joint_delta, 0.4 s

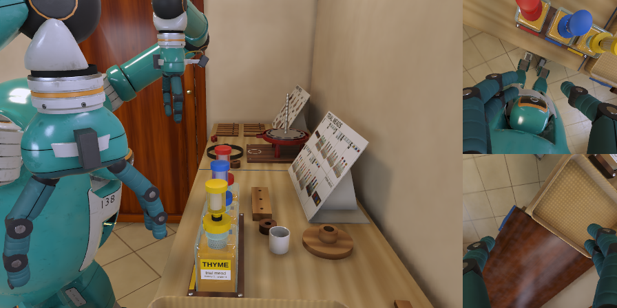R joints 95 117 -57 117 119 -104 -11, 305 -426 338, 0 0 -100, 77 64 0, 121, tips 0 -70 146, 12 69 147, -12 68 147. L joints 126 50 -62 112 -55 100 26, 303 37 377, 0 0 -100, 34 -94 0, 56, tips 0 37 145, 12 -36 146, -12 -36 146. Torso joints 462. Base. Camera 459 -714 544, -3 94 -34, 100 3 0

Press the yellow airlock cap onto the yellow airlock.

done
